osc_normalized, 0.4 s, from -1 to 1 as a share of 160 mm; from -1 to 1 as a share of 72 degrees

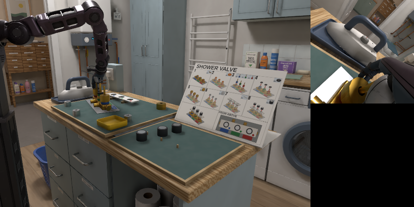R 320 -465 89, 0 0 -100, 96 27 0, 52, tips 12 7 104, 21 70 105, 6 71 106, -9 36 47, -18 35 43. Base. Camera -1058 -428 372, 93 -26 -27, -27 -96 0

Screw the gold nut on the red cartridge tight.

[0.000, 0.000, 0.000, 0.000, 0.000, 0.000, -0.46, 0.007, -0.001, 0.000, 0.000, 0.018, 0.000, 0.000, 0.010, -0.007, 0.001, -0.014, 0.033, -0.004, -0.009, 0.031, 0.000, 0.000, 0.000]
